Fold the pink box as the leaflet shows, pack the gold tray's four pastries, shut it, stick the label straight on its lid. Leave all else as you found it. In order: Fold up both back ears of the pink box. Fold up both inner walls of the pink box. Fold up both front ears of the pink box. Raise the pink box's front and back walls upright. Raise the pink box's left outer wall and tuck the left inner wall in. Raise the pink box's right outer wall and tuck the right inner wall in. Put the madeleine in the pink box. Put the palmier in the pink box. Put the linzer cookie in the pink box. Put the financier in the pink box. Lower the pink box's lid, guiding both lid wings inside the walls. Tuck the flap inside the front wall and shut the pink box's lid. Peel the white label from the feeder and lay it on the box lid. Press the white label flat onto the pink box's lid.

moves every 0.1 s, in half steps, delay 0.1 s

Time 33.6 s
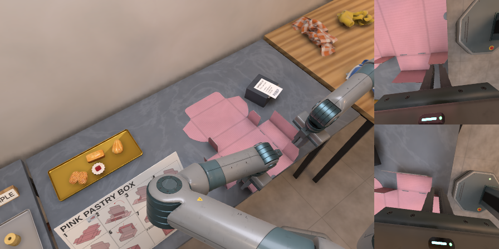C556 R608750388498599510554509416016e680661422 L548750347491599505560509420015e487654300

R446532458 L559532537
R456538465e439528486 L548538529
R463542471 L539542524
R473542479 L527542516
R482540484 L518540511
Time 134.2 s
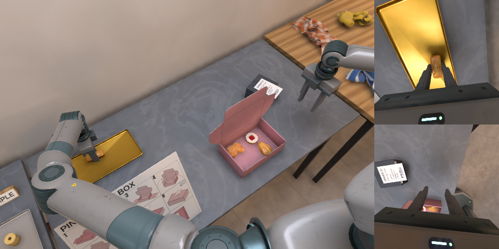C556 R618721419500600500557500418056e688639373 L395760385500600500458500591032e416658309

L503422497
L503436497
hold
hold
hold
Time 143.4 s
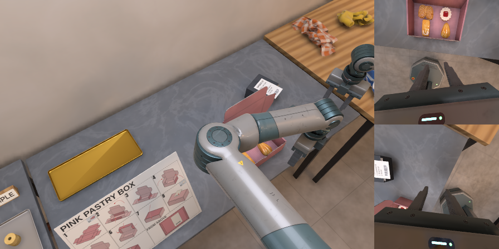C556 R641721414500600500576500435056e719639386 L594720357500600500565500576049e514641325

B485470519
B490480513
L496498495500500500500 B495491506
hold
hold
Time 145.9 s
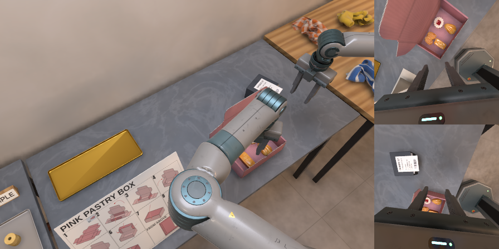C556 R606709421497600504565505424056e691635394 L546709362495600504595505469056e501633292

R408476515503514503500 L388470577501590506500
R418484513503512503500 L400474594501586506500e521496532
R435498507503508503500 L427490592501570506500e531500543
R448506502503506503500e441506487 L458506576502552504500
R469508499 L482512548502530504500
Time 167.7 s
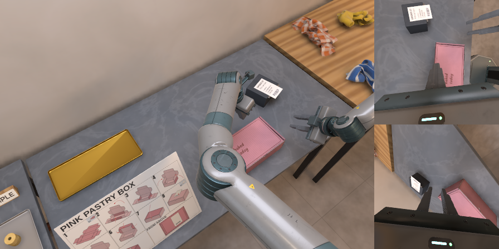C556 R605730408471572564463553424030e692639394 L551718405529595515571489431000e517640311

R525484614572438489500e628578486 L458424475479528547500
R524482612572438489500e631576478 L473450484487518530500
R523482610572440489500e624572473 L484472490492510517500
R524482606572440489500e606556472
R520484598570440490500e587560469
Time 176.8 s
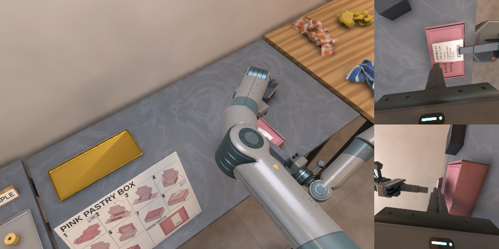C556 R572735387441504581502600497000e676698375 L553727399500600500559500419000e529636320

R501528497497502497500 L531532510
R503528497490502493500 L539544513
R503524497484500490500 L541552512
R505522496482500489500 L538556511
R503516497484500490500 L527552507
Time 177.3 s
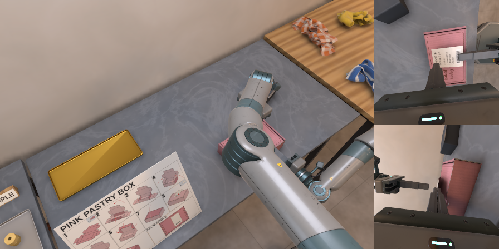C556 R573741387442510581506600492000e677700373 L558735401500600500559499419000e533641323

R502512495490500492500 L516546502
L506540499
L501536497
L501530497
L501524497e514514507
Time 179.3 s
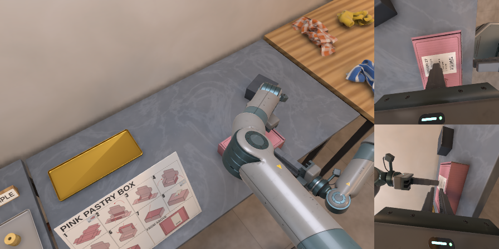C556 R582736374443518580510598486016e680700374 L566744395500600500559500419000e534645323

L505518491
hold
L503502497
L504492494
L508482488
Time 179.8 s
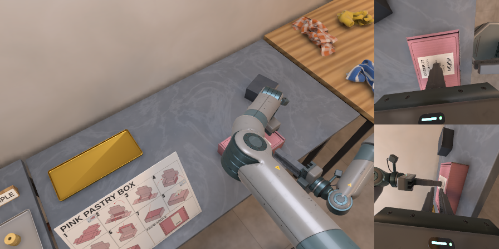C556 R582735373443517580510598486016e680700374 L567746394500600500559500419000e533646323

L524478465
L538482448e482476489
L538498448e488486492
L525512462
L512518479
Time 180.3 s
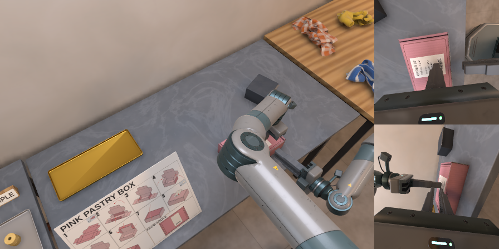C556 R582735373443517580510598486016e680700374 L572744387500600500559500419000e530642321

L505518491
hold
L501504497
hold
hold
R512486508500500500540 L501472497
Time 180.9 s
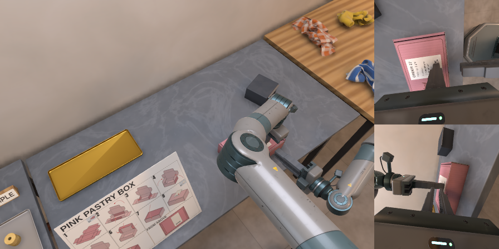C556 R582735373443517580510598486016e680700374 L573747386500600500559500419000e530643321

R528470518500500500540 L498442495500500500540
R547450531500500500530e552458533 L478400481500500500540e469436479
R560436541e566446540 L456376465500500500540e448418458
R559436539e566444538 L430368446500500500540e427410436
R550446532e558454531 L413374434500500500538e419418423
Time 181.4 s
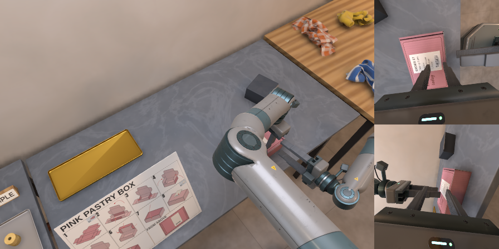C556 R588730378443518580510598486061e686695378 L570735384500600500559500419042e526635318

R531464521e537470518 L416396435e426434424
L430418446
L455448463
hold
hold
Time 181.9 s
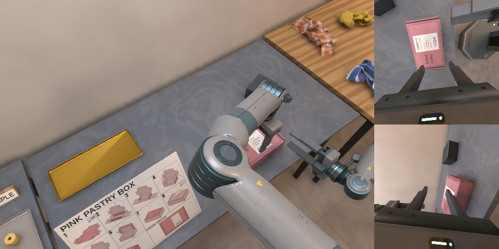C556 R594723382443518580511598486061e694689382 L556716374500600501559501419080e513622304

hold
hold
L499498498
hold
hold
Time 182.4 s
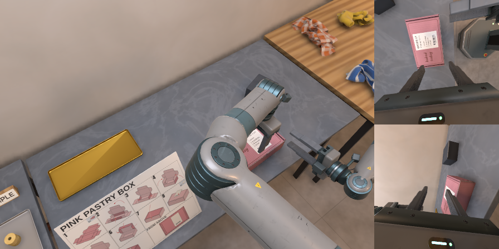C556 R594723382443518580510598486061e694689382 L555715373500600500559500419080e512621303

hold
hold
hold
hold
hold
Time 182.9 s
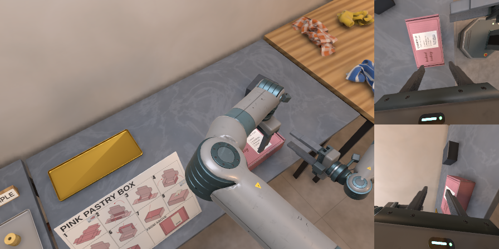C556 R594723382443518580510598486061e694690382 L555715373500600500559500419080e512621303

done
